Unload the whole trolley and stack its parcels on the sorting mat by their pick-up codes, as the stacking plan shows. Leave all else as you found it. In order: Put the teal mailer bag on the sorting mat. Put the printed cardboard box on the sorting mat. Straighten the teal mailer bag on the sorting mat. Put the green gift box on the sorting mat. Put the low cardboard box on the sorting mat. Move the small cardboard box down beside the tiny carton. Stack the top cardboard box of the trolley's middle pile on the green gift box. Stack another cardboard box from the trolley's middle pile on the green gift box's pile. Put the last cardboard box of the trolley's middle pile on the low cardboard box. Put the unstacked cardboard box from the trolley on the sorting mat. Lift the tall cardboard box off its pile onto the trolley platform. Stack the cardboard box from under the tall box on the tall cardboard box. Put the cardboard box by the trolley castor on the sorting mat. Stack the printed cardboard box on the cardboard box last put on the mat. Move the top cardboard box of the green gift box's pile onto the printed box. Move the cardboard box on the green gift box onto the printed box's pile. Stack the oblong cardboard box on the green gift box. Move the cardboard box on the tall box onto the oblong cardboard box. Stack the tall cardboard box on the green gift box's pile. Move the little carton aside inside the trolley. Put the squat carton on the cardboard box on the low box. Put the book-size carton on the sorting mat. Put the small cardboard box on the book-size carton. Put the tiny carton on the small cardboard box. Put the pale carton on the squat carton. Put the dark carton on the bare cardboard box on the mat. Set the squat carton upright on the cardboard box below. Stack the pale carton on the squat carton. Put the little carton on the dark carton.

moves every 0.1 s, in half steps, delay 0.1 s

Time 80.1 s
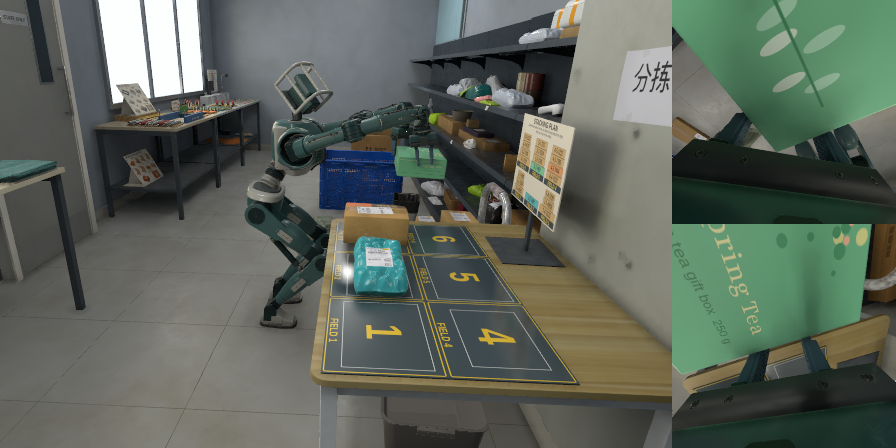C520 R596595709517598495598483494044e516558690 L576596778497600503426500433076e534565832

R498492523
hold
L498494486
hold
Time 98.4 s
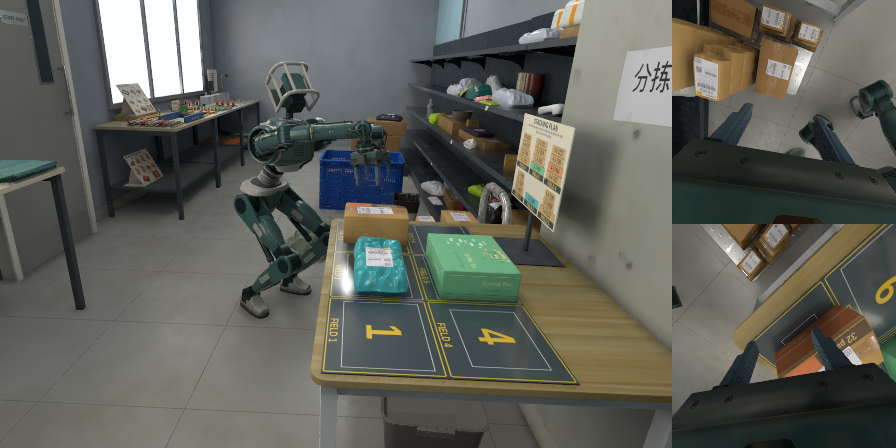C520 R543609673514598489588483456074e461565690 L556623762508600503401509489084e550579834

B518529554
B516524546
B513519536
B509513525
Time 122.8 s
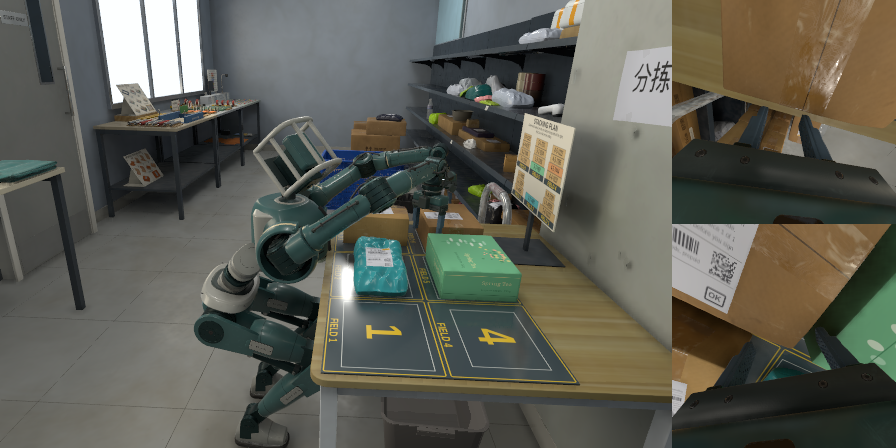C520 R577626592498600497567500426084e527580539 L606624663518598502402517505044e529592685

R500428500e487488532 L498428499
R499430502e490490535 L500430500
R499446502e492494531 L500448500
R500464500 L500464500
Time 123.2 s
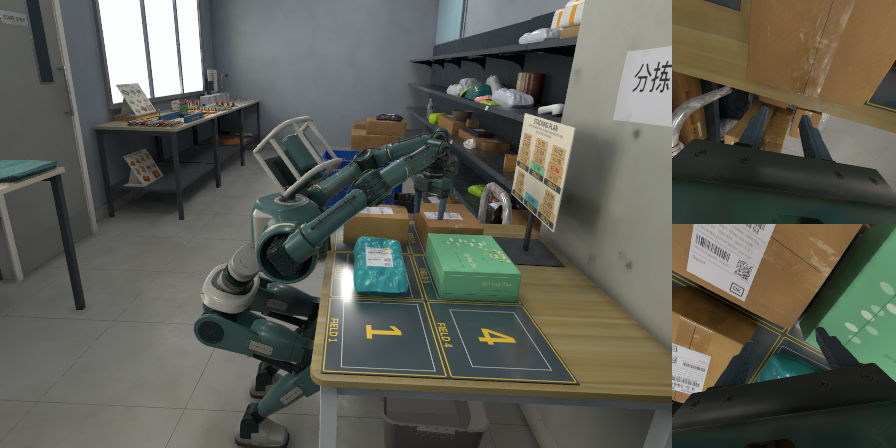C520 R577611592497600498567500426084e524578546 L606609663518598502402518505044e530587676

R500484500 L500482500
R500496500
hold
hold
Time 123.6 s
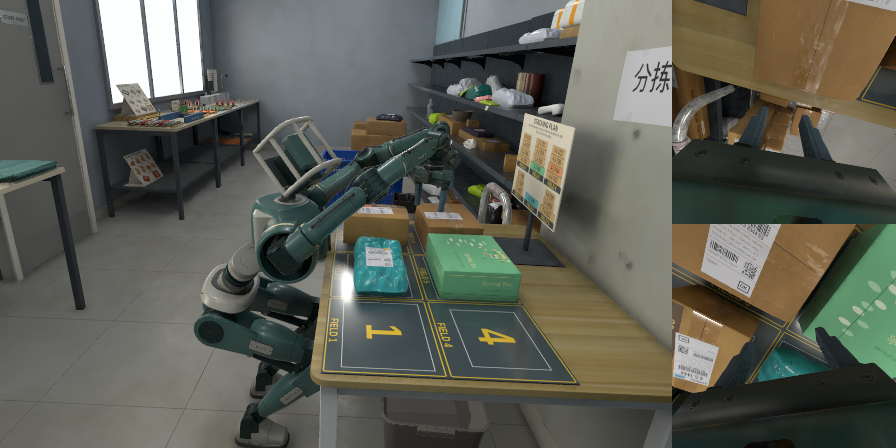C520 R577608592497600497567500426084e524578547 L606606663518598502402518505044e530586674

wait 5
B498501499
B492505498
R499500502 B483510497
B475515495
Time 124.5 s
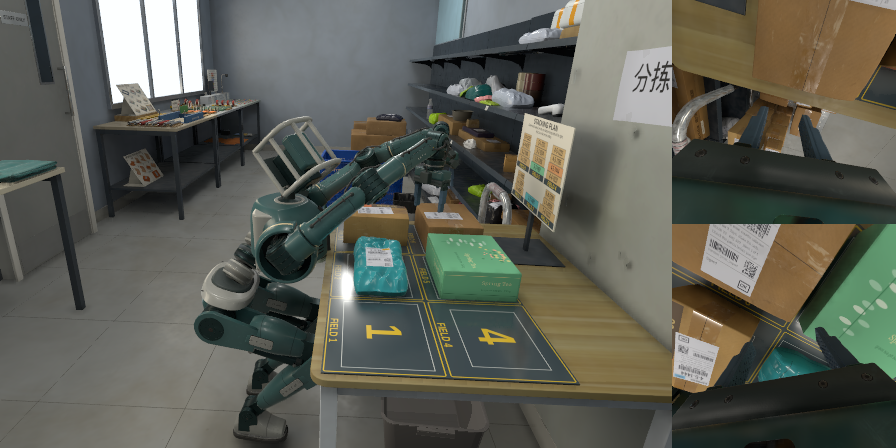C520 R575608593497600498566500425084e521578549 L604606664518598503402517505044e527586676

B468519492
B461523491
B455527490
B450530488
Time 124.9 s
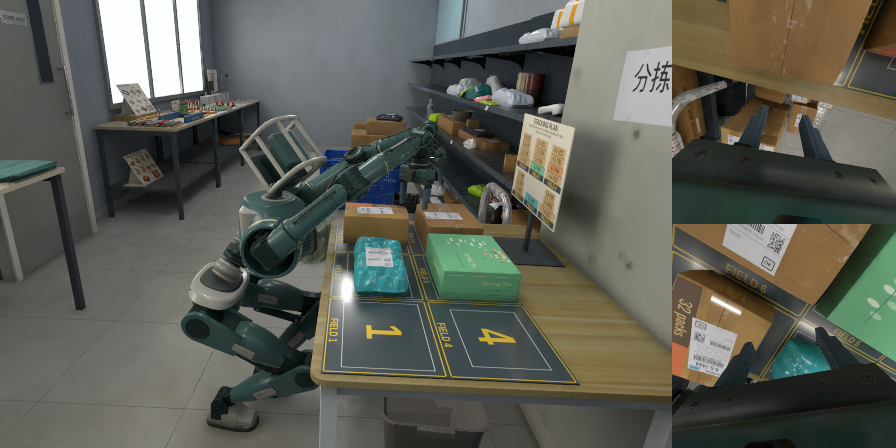C520 R563608599497600498565500424084e509578555 L593606669518598502402517507044e518586682

B446532487
B443533487
B442535487
B441535487
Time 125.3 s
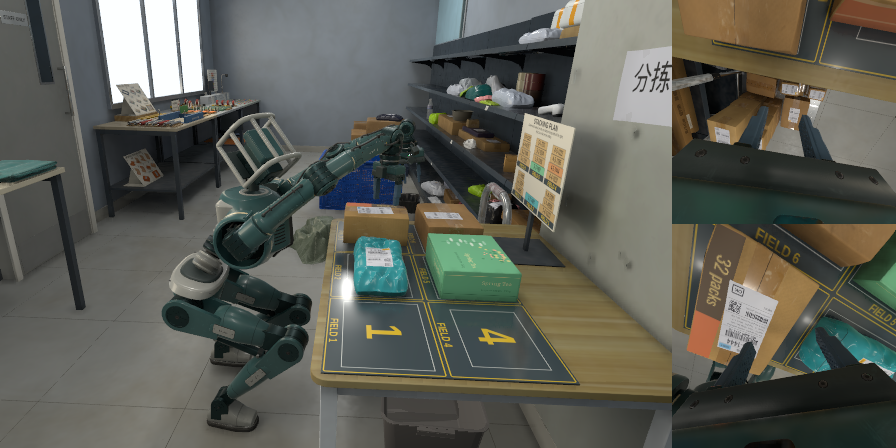C520 R540608609497600498562500422084e485578568 L573606678518598502402518511044e499586694

B443534487
B445533487
B448531488
B452529489
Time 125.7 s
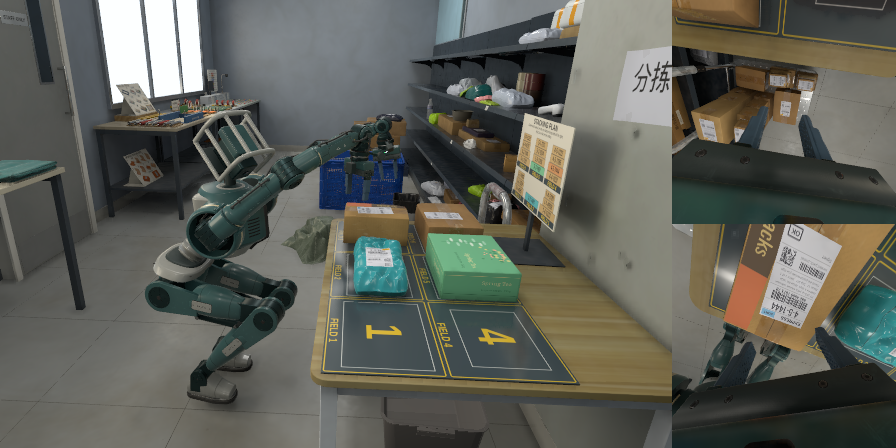C520 R516608622497600498559500419084e459578583 L552606690518598501403518515044e478586708

B458525490
B466521492
B472516493
B480512495
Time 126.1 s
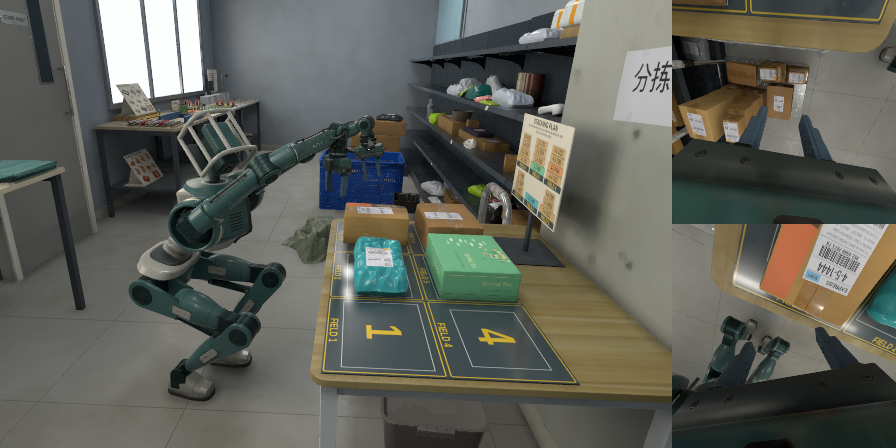C520 R497608633497600498556500417084e438578597 L535606700518598500403518518044e461586721

B488507497
hold
hold
hold
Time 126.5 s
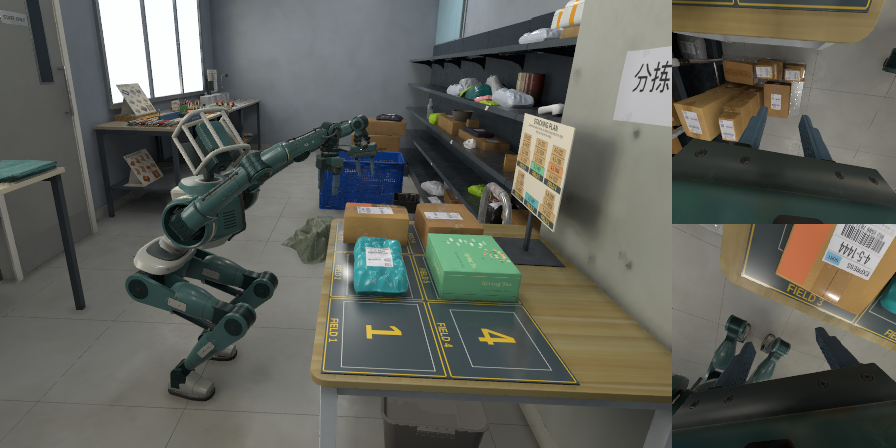C520 R493608636497600498556500417084e435578599 L532606701518598500403518519044e459586723

hold
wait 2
B500501500
B501503500
B502506500
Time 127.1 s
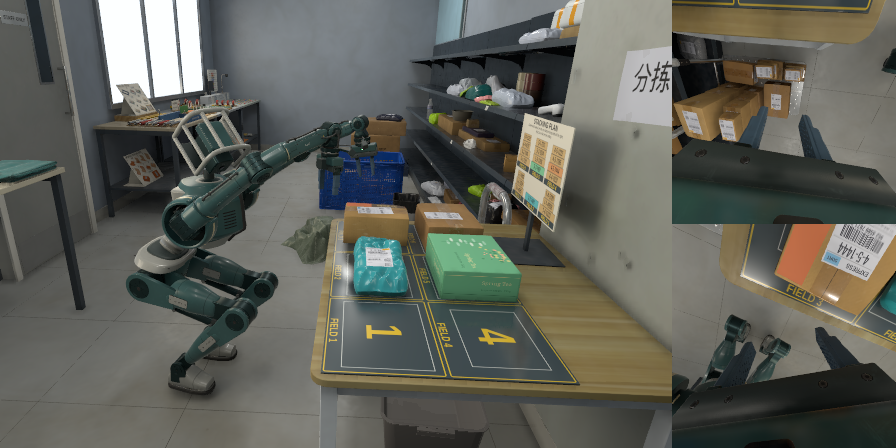C520 R493608636497600498556500417084e435578599 L532606702518598500403518519044e459586724

B503508500
B503510500
B503512500
B504514500
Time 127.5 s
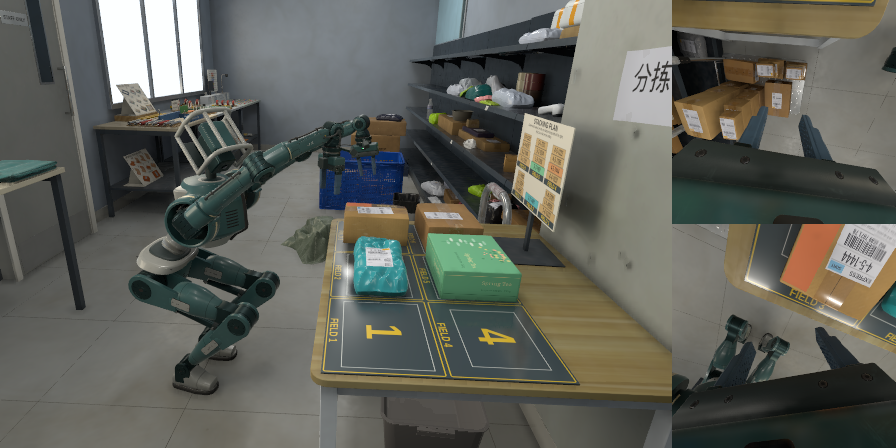C520 R495608638497600498556500417084e436578602 L534606704518598500403518519044e460586726

B505516500
B506518500
B506520500
B506521501
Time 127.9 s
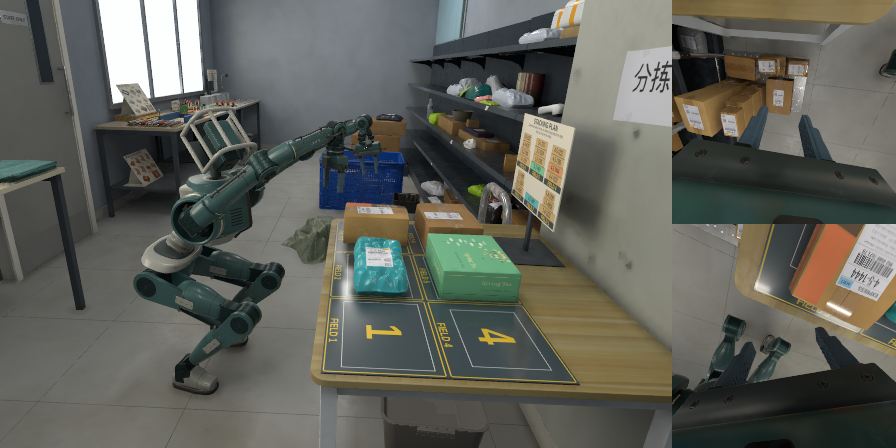C520 R498608645497600498556500417084e440578608 L537606711518598500403518519044e464586733

B507523501
B507525500
B508526500
B508528500
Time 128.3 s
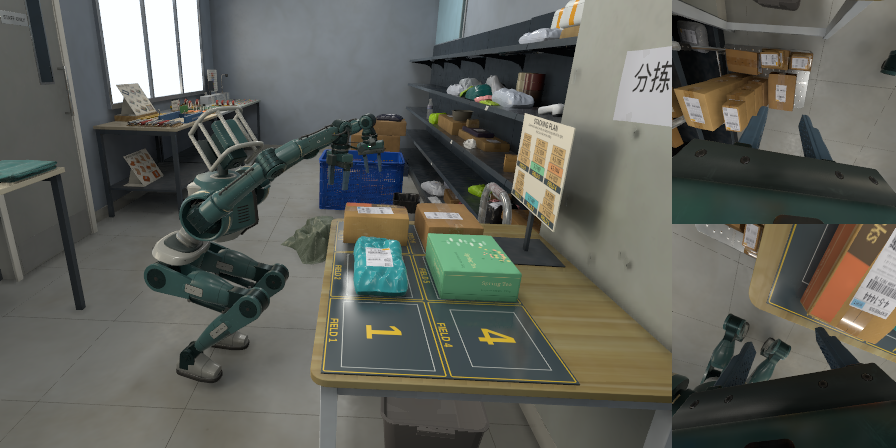C520 R503608656497600498556500417084e446578620 L542606722518598500403518519044e470586745

B509529500
B509531500
B510532501
B510533501
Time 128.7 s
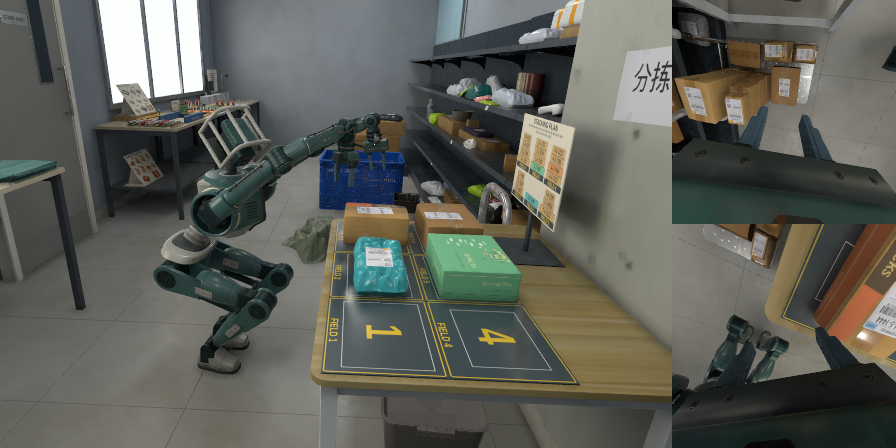C520 R510608668497600498556500417084e452578633 L548606734518598500403518519044e476586758

B510534500
B511536500
B511537500
B511538501
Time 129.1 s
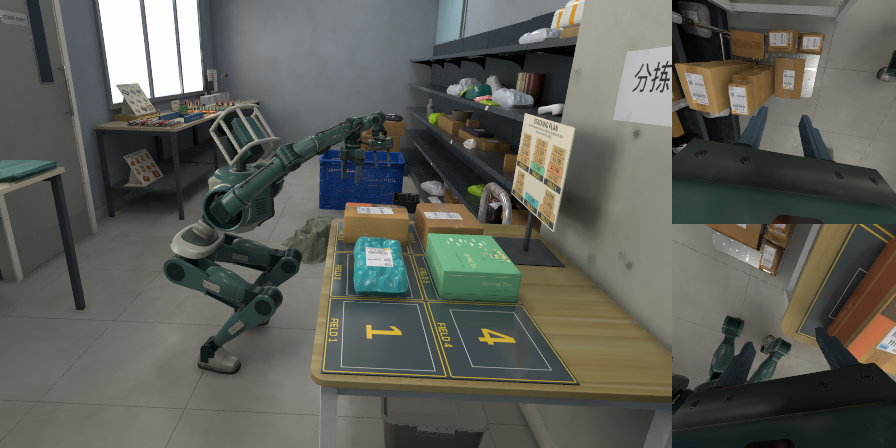C520 R517608683497600498556500417084e460578648 L556606749518598500403518519044e483586772

B511538501
B512539500
B512539500
B512540500
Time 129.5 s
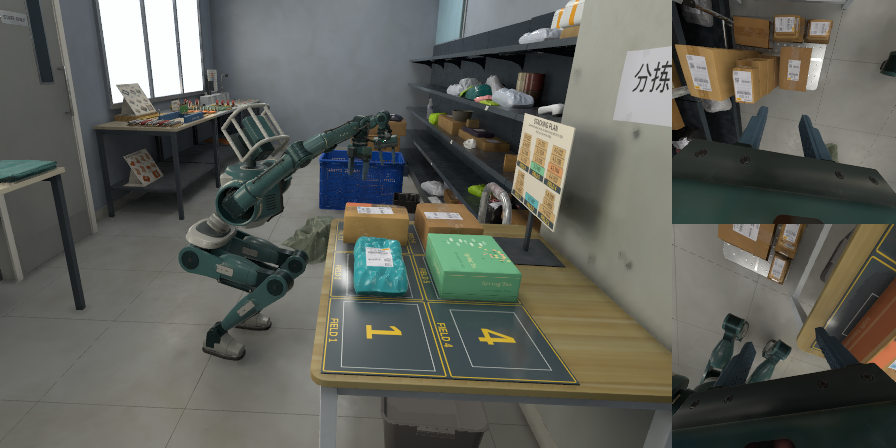C520 R525608699497600498556500417084e468578664 L563606765518598500403518518044e491586788

B512540501
B512540501
B512540500
B512541500
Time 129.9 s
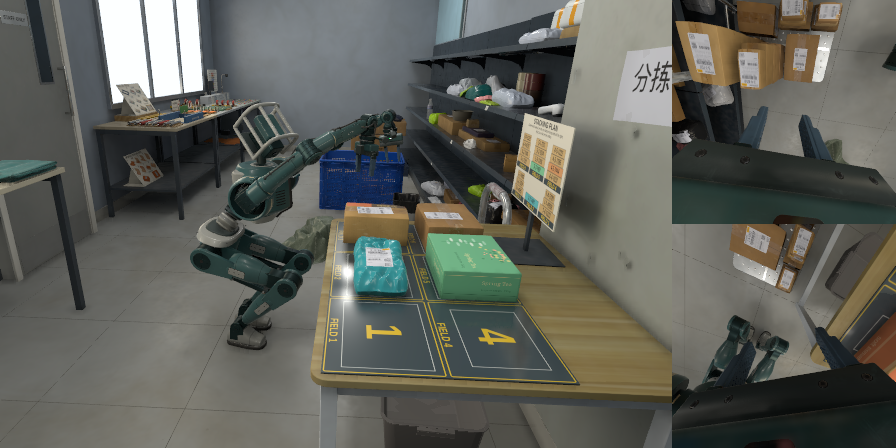C520 R532608713497600498556500417084e474578676 L571606779518598500403518518044e497586801

B512540500
B512539501
B512539501
B512539500
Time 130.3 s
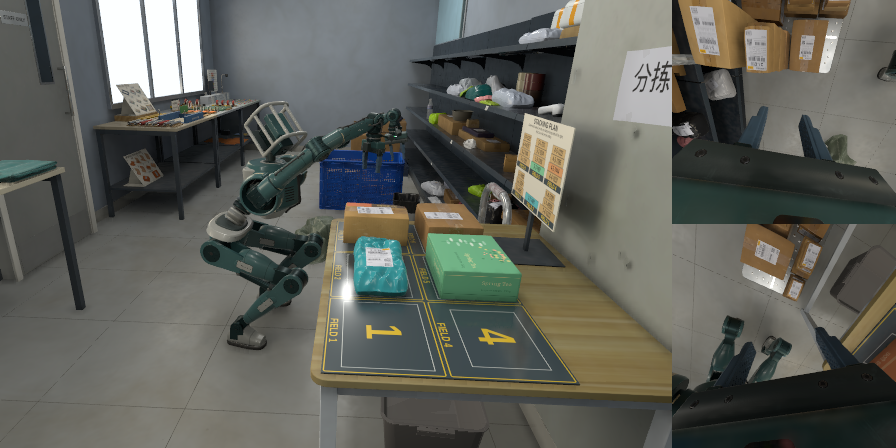C520 R540608730497600498556500417084e482578693 L579606796518598500403518518044e505586817

B512539500
B512538500
B511537501
B510536500
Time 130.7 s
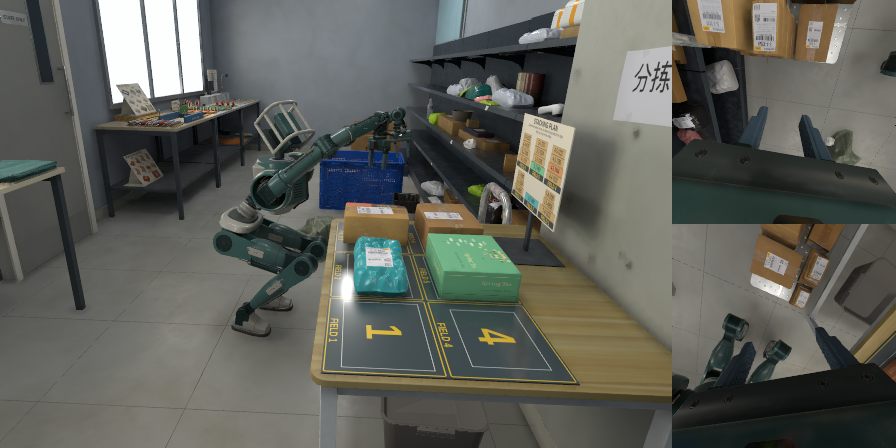C520 R549608748497600498556500417084e492578712 L588606814518598500403518518044e515586837

B510535500
B510534500
B510533501
B510532501
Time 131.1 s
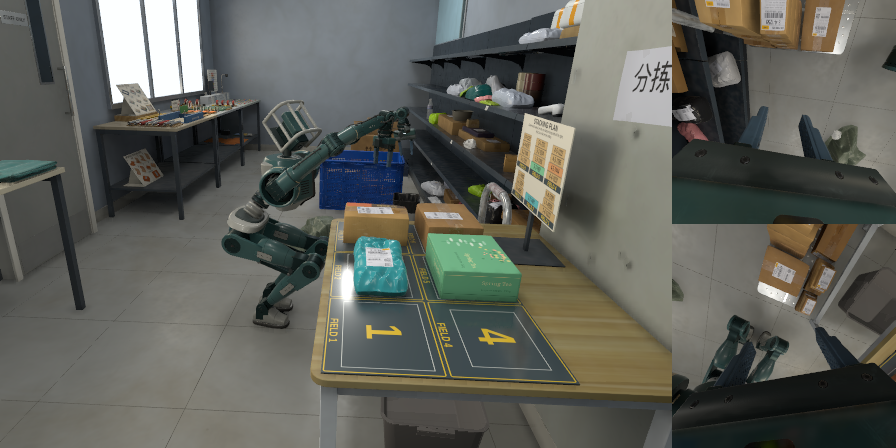C520 R556608762497600498556500417084e499578727 L595606828518598500403518518044e522586851

B509530500
B509528500
B508527500
B508526500
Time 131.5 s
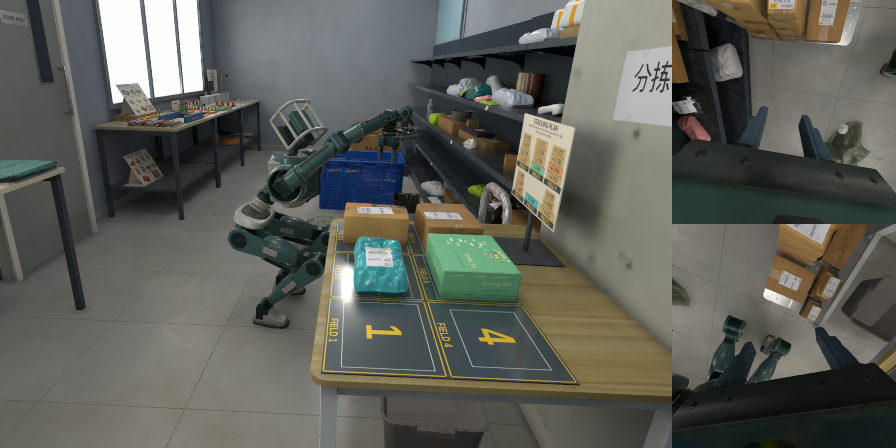C520 R562608773497600498556500417084e504578736 L600606839518598500403518518044e526586860

B507524500
B506522501
B506520501
B506518500
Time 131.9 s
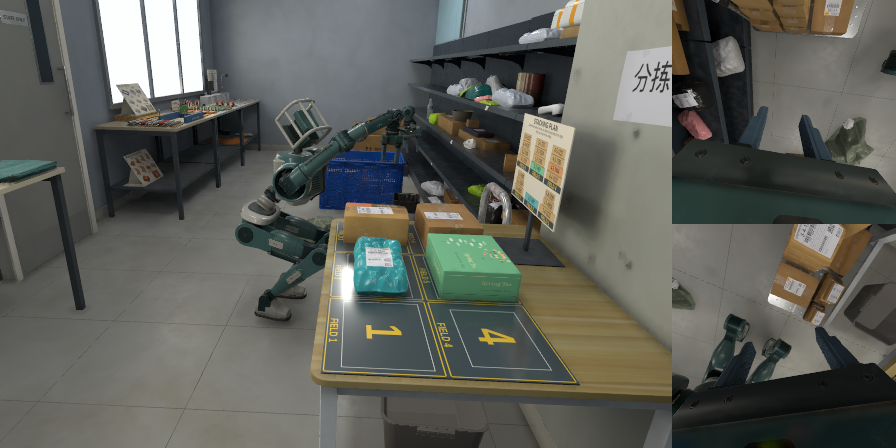C520 R567608784497600498557500418084e510578748 L605606851518598500403518518044e532586873

B505516500
B504515500
B504513500
B503510500
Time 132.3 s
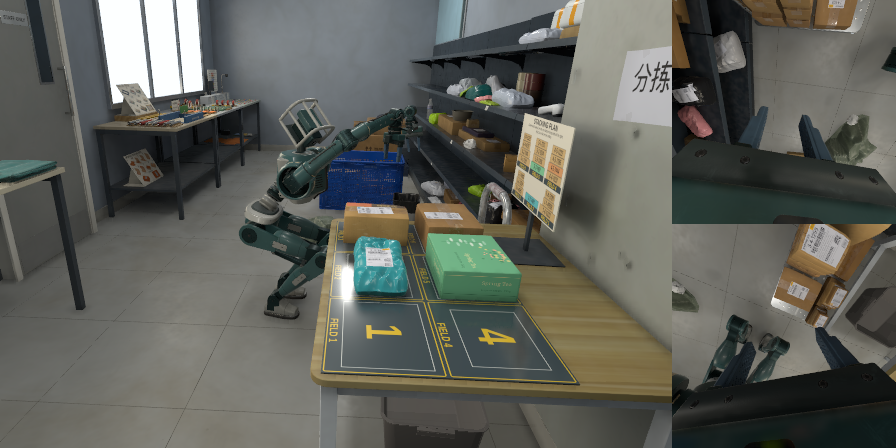C520 R570608791497600498557500418084e513578754 L608606857518598500403518518044e535586879

B503508500
B502506500
B501505500
hold
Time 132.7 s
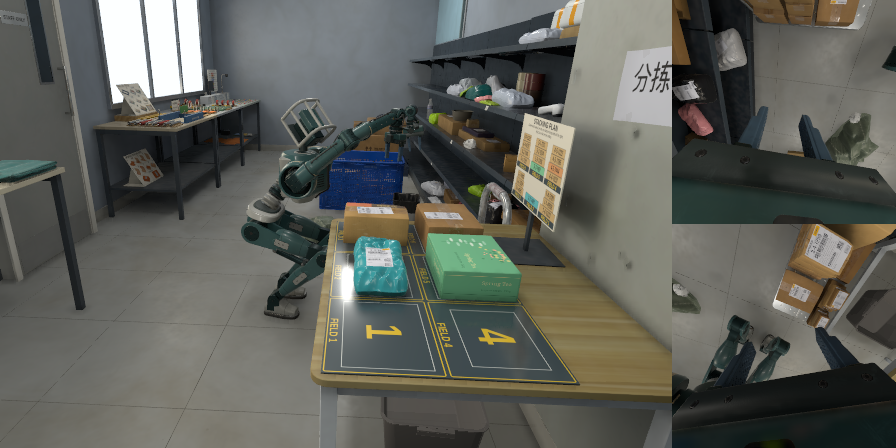C520 R572608794497600498557500418084e514578757 L610606860518598500403518518044e537586881

hold
hold
hold
R500502500500500500493 L500502500
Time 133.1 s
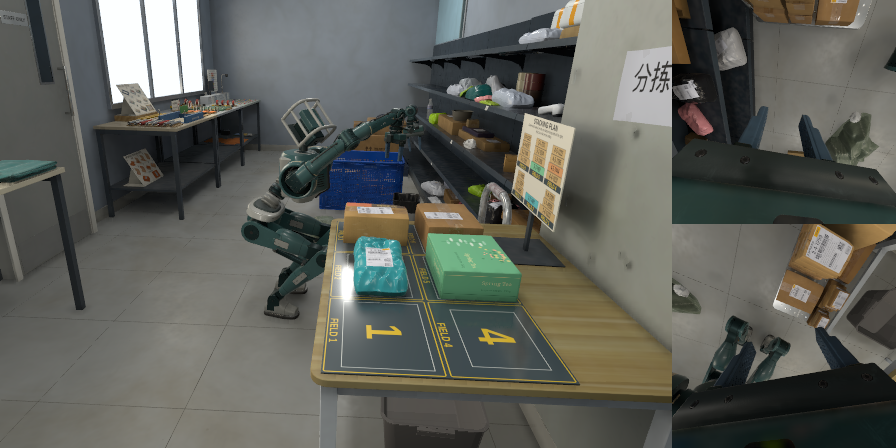C520 R572608794497600498557500418084e514578757 L610606861518598500403518518044e537586882

R498514495 L495514496
R494528488 L494528490
R493548479500498500497 L491546482499498497500
R487564472 L485564475500496496500
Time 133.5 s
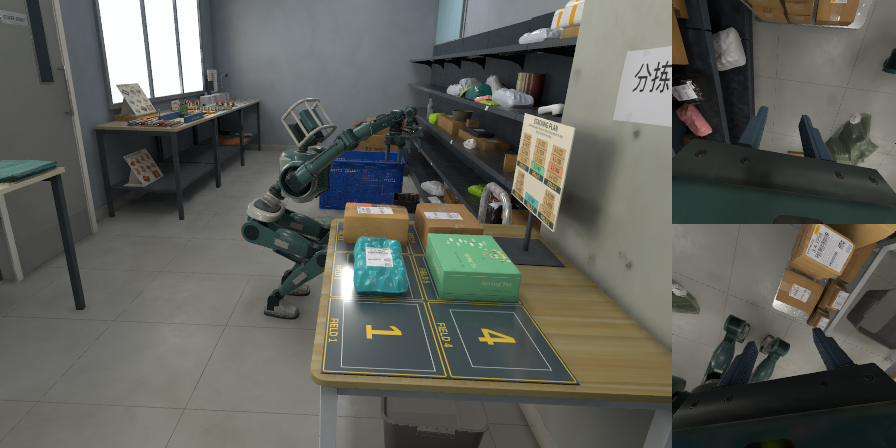C520 R571612792497600498557500418074e514578750 L609611859518598500403518517044e536588888

R485580466500496500500e494504430 L481580471
R482588463e495508433 L478590467499498497500e494522544
R483592461502496501500e497516437 L476594466499496497500e495522538
R483592461e499522442 L476594466499496497500e500526529
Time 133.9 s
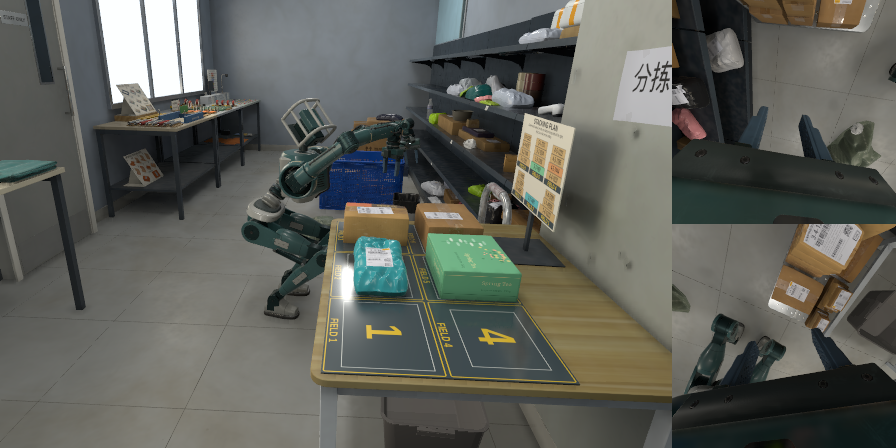C520 R569628786498600497559499419074e513579738 L606626854521598501403520515044e535591895

R483592461499496502500e500524449 L476594466499498497500e503528521
R483592461e501526452 L476594466500498496500e504528515
R483590461500496500500e499528455 L476592466498496495500e507526508
R483592461e498530457 L476594466499496497500e511526501
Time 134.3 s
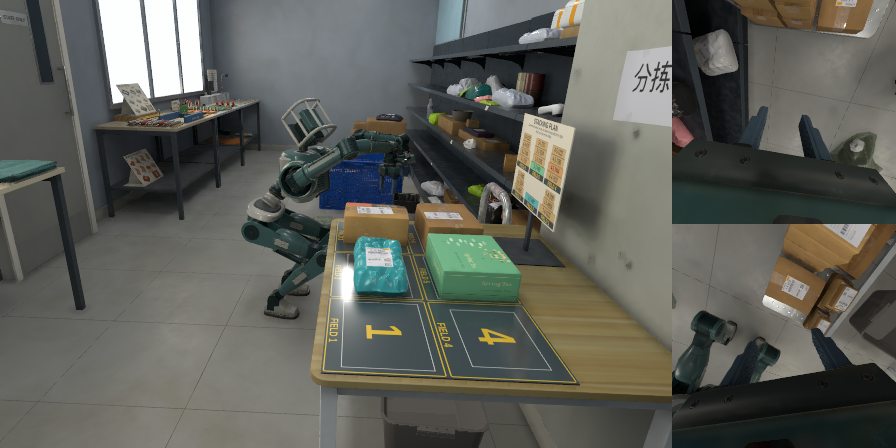C520 R565648778497600497561500421074e513584726 L600647846524597501404523513044e536597900

R483592461500496500500e500532462 L478592467499496497500e513526495
R482592463e501534465 L478592467e516526490
R482590463500496500500e502534468 L476592466500498496500e518528486
R483592461e503536470 L474594465500496496500e520530481
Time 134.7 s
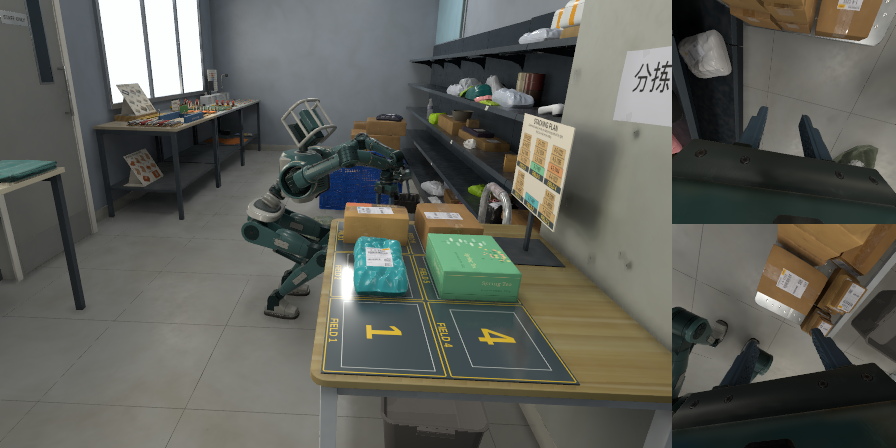C520 R561671768497600497563499422074e513593716 L595670838526596502404526510044e540604898

R485592462500496500500e503548466 L476594466499496497500e520532476
R485592462e502560463 L476594466499498497500e522534473
R483592461502496501500e499568460 L476594466498498495500e522536468
R483590461e499568466 L476594466498496495500
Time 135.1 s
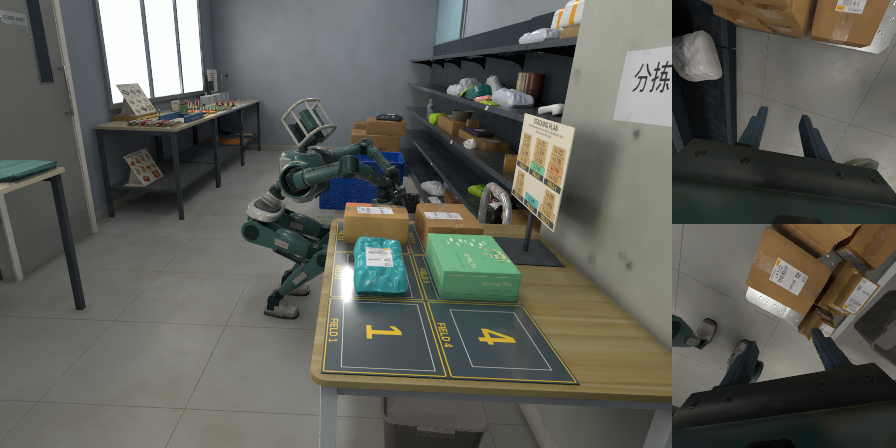C520 R557691759497600497565500424074e514606708 L589691831529596502405529507044e544612892

R483592461500496500500e496562471 L476594466500496496500
R484590464e493568472 L478592467
R485592462500496500500e489568472 L476594466499498497500
R485590462e487572476 L476592466500496496500
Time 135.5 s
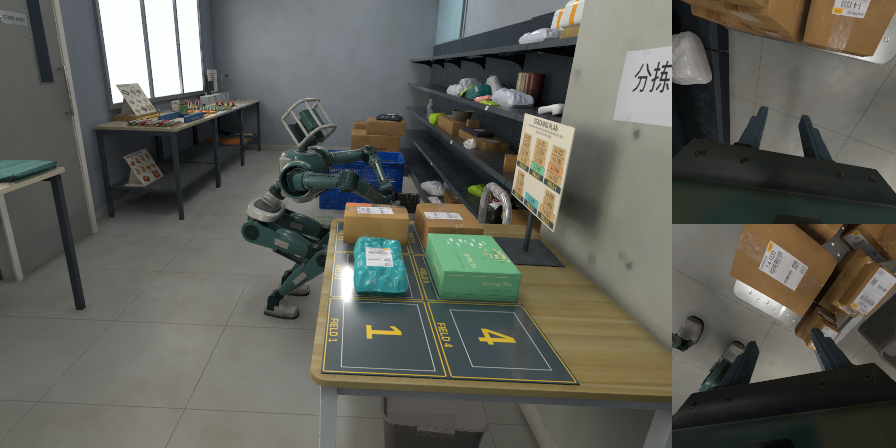C520 R554711751497600498567500426074e512620702 L584711823532595503405532505044e549623883

R483590461500496500500e485566480 L476592466500496496500e508528470
R483592461499496497500e488554488 L476592466498496495500e504570455
R485592462e487558489 L475596468500496496500e495596469
R487588463501498498500e482562491 L475590468500496496500e491590464
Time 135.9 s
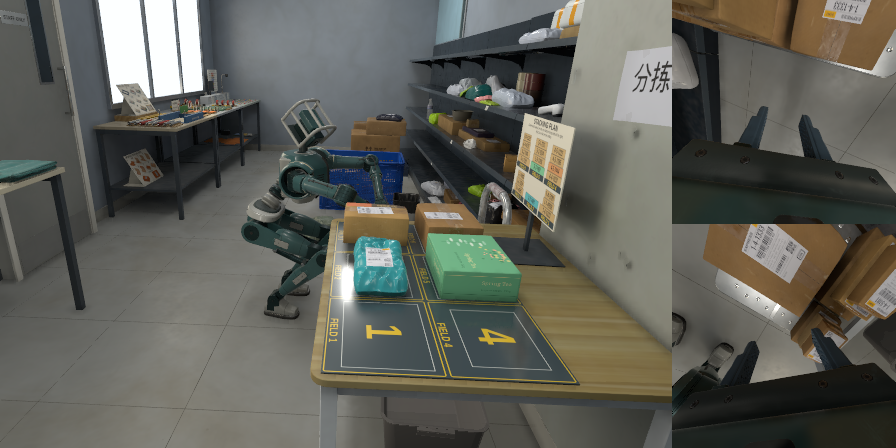C520 R550732742497600497569500428074e509634699 L579732816535594503406535501044e550638873

R486584464500496500500 L479584470
R486572469500496500500 L482572473499498497500
R491554478 L486554482499498497500
R495534487 L490534489
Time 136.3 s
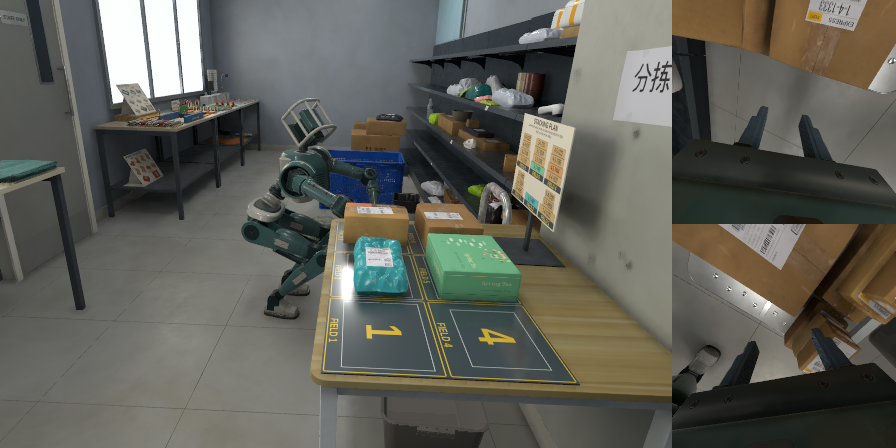C520 R547748736497600497571500430074e507643698 L575748810536593504407537499044e547650866

R497516492 L495518493
R499504497
hold
hold
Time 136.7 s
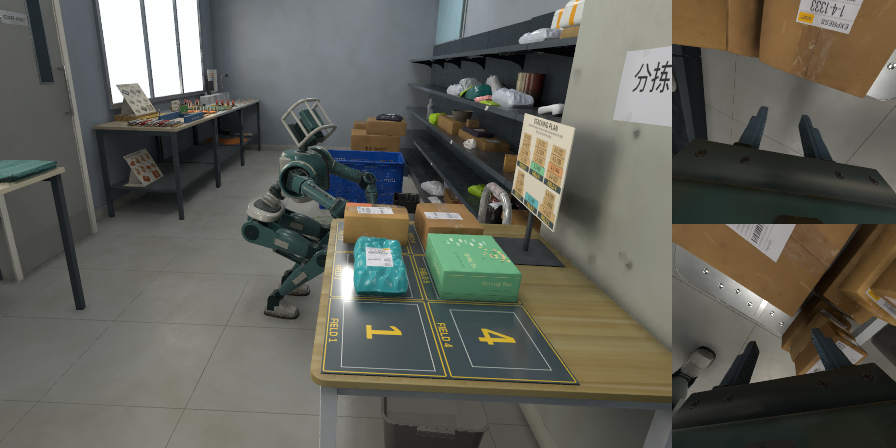C520 R547752734498600497571500430074e506645699 L574753809537593504407537499044e546654864

R501492507 L498488508498498499540
R503480517 L494474517497498501540
R506466529 L491456527495496502540
R508456539 L490442535493496501540e510452558
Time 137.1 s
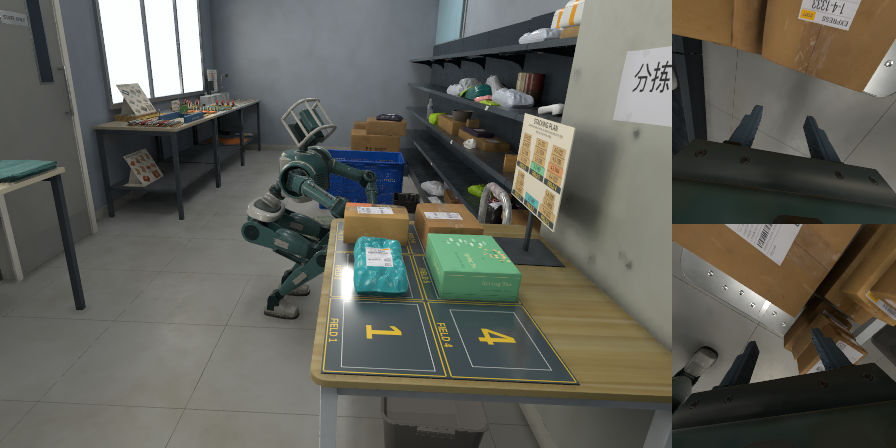C520 R547749736498600497571500430074e507644699 L573749811537593503407537497063e547652867

R510446549 L485428544490496502540e506442574
R511440552e522468515 L482420551489494504534e499442580
R508438553 L481416553489492504500e491442584
R505440549 L483416549490494502500e483444581
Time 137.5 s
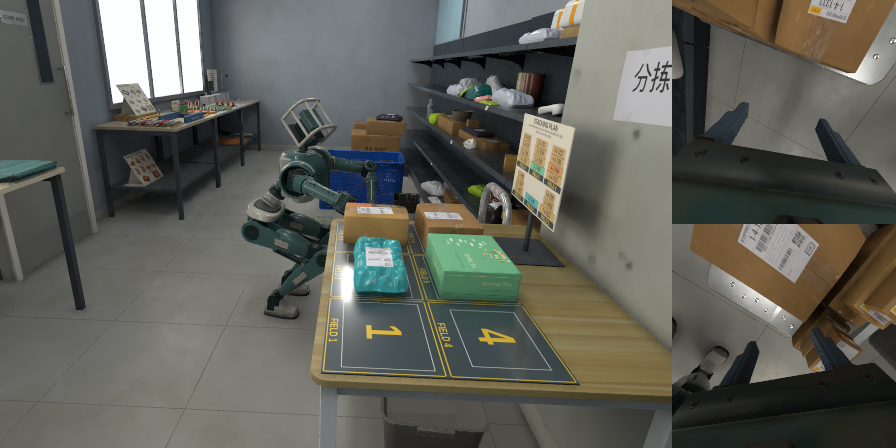C520 R549735748498600497571500430074e511637702 L569730823535593496407535490103e547637887

R495442533 L485422546490494502500e477448580
R482444514 L487422545489494504500e472450576
R466448488 L490428540489494504500
R450448469 L494430535489494504500
